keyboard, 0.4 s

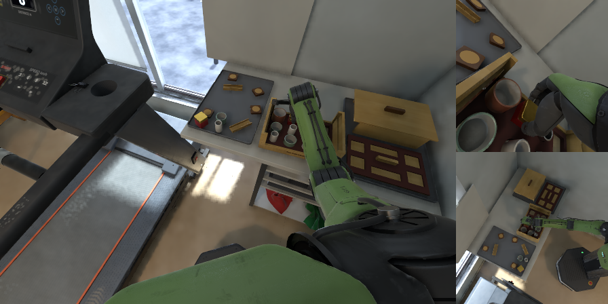R 282 590 563, 18 98 -5, 30 -1 95, 40, tips 14 18 124, 24 73 125, 6 74 126, -10 44 56. Base. Camera 650, 0 84 54, 100 0 0

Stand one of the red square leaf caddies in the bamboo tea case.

> r25 z6 thumb 0 -4 0 index 0 5 0 middle 0 4 0
